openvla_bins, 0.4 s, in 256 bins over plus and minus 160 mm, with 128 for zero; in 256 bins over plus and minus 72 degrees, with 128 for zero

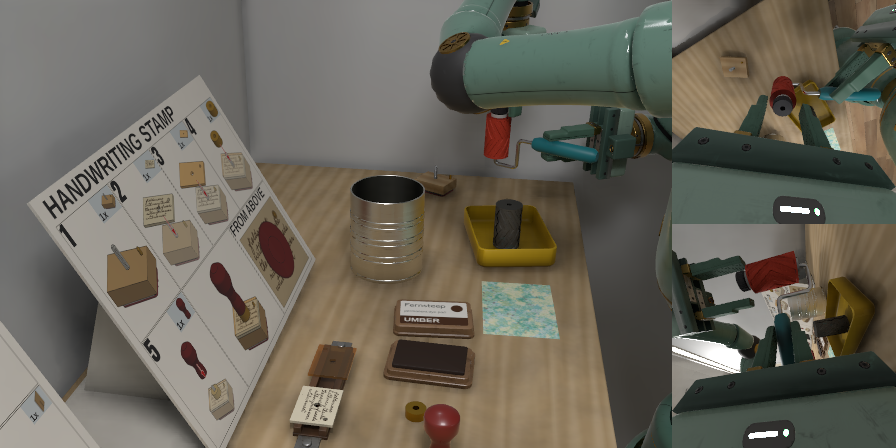R 323 -117 1207, -96 13 -26, 1 90 44, 21. L 249 -181 1225, 1 90 43, 66 31 -68, 45. Base. Camera 1361, -1 -90 -43

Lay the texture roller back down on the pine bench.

128 128 128 128 128 128 0 127 108 115 130 126 127 104 128 128 128
